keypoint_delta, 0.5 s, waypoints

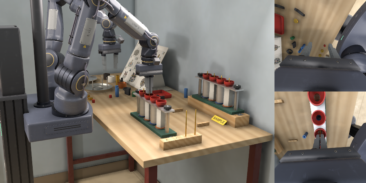R 53 399 1497, 1 100 -3, -91 0 -41, 2. L -139 343 1759, 0 100 0, -77 0 -64, 57. Base. Camera 549, 0 26 97, 100 0 0

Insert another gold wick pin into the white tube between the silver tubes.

R500502500516499506484499492 L501500500 B500500500
